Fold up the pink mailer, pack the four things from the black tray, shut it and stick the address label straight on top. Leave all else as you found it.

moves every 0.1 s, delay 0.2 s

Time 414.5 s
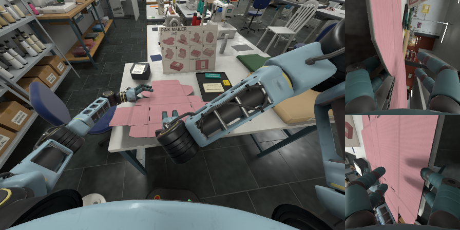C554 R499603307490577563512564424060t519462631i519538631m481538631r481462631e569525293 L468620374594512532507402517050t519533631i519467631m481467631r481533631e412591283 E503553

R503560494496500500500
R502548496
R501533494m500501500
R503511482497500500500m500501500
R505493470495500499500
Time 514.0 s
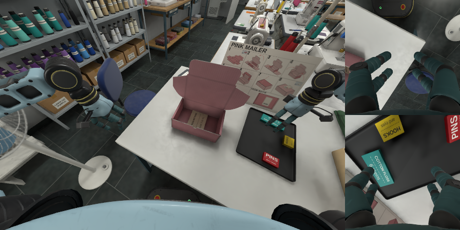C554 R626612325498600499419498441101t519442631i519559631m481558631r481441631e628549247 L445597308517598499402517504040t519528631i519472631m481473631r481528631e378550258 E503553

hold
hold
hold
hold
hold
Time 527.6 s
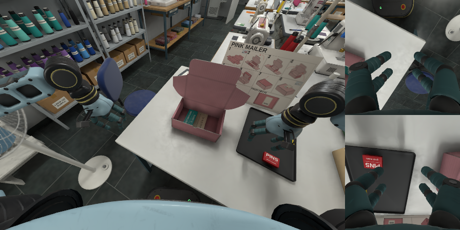C554 R588605296499600501410498544066t519459631i519541631m481541631r481459631e630557228 L445597309518598499402518504040t519528631i519472631m481473631r481528631e379550258 E503553

R523517482
R508506493499502498500
hold
hold
hold
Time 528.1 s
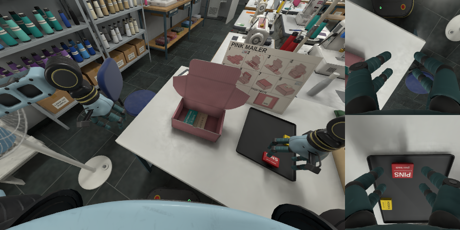C554 R608615283499600500416499554066t519459631i519541631m481541631r481459631e625568209 L445597309517598499402517504040t519528631i519472631m481473631r481528631e379550259 E503553

hold
hold
hold
R499500500
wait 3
R501509503t500496500i500504500m500504500r500496500
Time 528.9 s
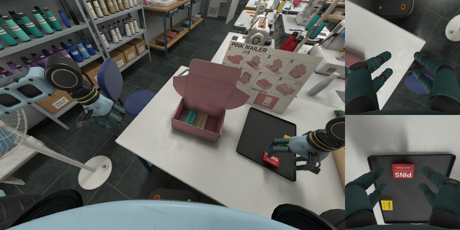C554 R608615283500600500416500554066t519459631i519541631m481541631r481459631e625568209 L445597309517598499402517504040t519528631i519472631m481473631r481528631e379550259 E503553

R503520506500501500500
R503529507t500496500r500496500
R502531505
R501527502
R500522500e502493502
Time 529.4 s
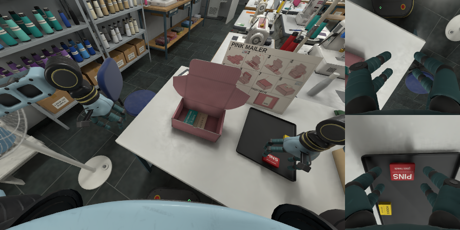C554 R609622285500600499417500555073t519455631i519545631m481545631r481455631e626566211 L445597309517598499402517504040t519528631i519472631m481473631r481528631e379550259 E503553

R500516499e502492502
R499512500e502493504
Re502494502
R500503499
hold
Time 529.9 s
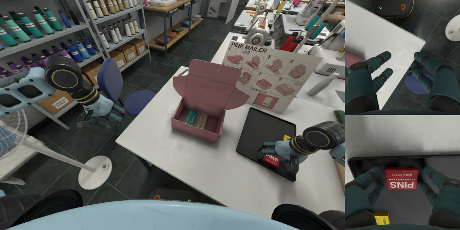C554 R609630286500600499417500555074t519455631i519545631m481545631r481455631e627564213 L445598309517598499402517504040t519528631i519472631m481473631r481528631e379551259 E503553

hold
hold
Rt500505500i500495500m500495500r500505500
hold
Rt500505500i500495500m500495500
Rt500505500i500495500m500495500r500505500
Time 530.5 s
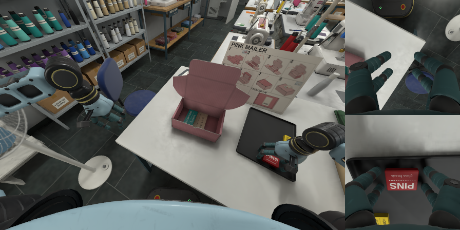C554 R609631286500600500417500555074t519455631i519545631m481545631r481455631e627563213 L445597309517598499402517504040t519528631i519472631m481473631r481528631e379550259 E503553

Rt500505500i500495500m500495500r500505500
Rt500505500i500495500m500495500r500505500
Rt500505500i500495500m500495500r500505500
Rt500505500i500495500m500495500r500505500
Rt500499500i500499500m500495500r500505500
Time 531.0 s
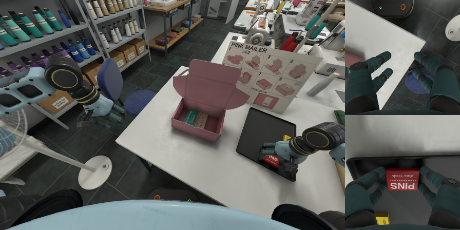C554 R609631286500600500417500555059t519463631i519538631m481538631r481462631e627563213 L445597309517598499402517504040t519528631i519472631m481473631r481528631e379550259 E503553

Rt500501500m500499500r500501500
Rt500507499i500490499m500490499r500510499
Rt500514498i500480497m500481497r500519497
Rt500517497i500474495m500474495r500525495
hold
hold
Rm500476495
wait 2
R500500499
R500496499
R500491499
R500481500
R499471500
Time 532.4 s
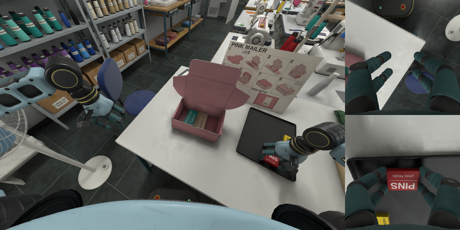C554 R609630286500600500417500555054t519466631i519536631m481536631r481465631e627563212 L445597309517598499402517504040t519528631i519472631m481473631r481528631e379550259 E503553

R499462499e499503498
R499459499e499505500
R500469499e500503501
R500483499
hold
